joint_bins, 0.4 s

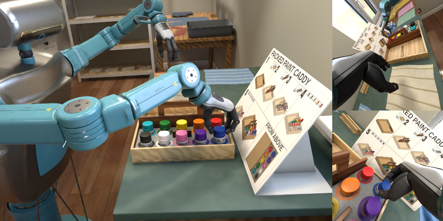R joints 109 8 -83 61 68 -63 42, 715 12 84, -1 12 -99, 96 28 2, 29, tips 16 23 124, 21 66 126, 4 68 125. L joints 128 82 -80 95 114 -87 -27, 493 412 204, 0 0 -100, -68 73 0, 54, tips 15 -12 124, 22 -81 126, 4 -81 126. Torso joints 135. Base. Camera 719 -767 518, -19 89 -42, 98 17 -7

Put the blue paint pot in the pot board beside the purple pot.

126 128 127 128 126 130 129 37 128 128 128 128 128 128 128 128 128 128 128 128 128 128 128 128 143 128 128 128 128 128 128 128 128 128 128 128 128 128
